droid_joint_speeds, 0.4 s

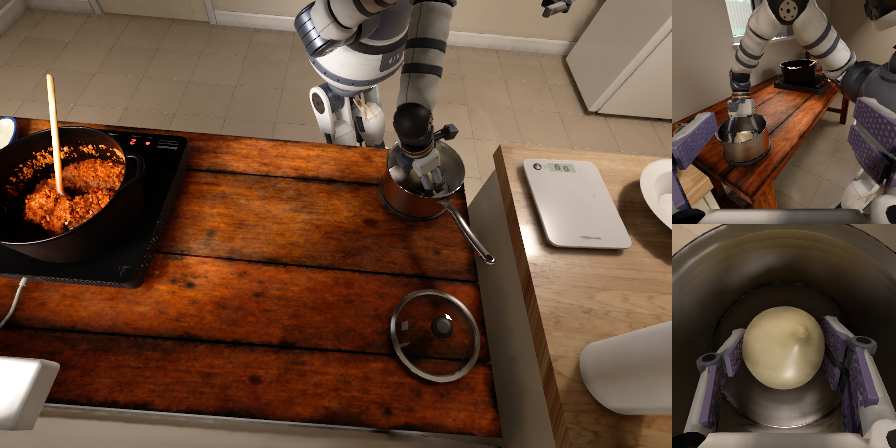R joints 157 -15 -29 112 66 -60 44, 406 -210 57, 12 39 -91, 96 -29 0, 70. L joints 144 71 66 112 7 -63 94, 308 112 321, -20 -98 -7, -97 21 -7, 120. Torso joints 408. Camera 624 -725 696, -35 36 -87, 66 75 5

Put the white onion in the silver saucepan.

[-0.01, 0.01, 0.00, -0.01, 0.00, 0.00, 0.00, 0.31, 0.00, 0.00, 0.00, 0.00, 0.00, 0.00, 0.00, 0.00, 0.000]
